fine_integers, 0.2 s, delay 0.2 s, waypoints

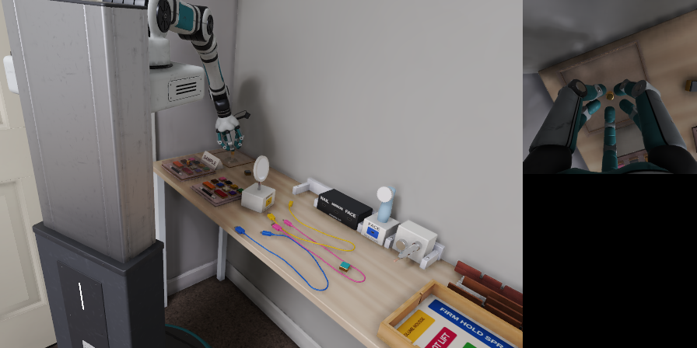R 747 139 61, 21 -20 -96, -97 9 -24, 30, tips 0 -23 147, 22 -7 147, 14 20 147, -13 17 147, -23 -8 147. Base. Camera -567 -613 625, 83 38 -42, 45 -89 9
74716,13907,6079,-20477,23022,-4591,2983,0,-2307,14686,2249,-732,14695,1436,1975,14688,-1255,1717,14660,-2290,-751,14687,0,0,0

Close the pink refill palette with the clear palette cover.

74763,13889,4281,-20635,22901,-4525,2830,0,-2281,14684,2179,-704,14680,1292,1784,14690,-1289,1777,14698,-2102,-670,14692,4,12,0
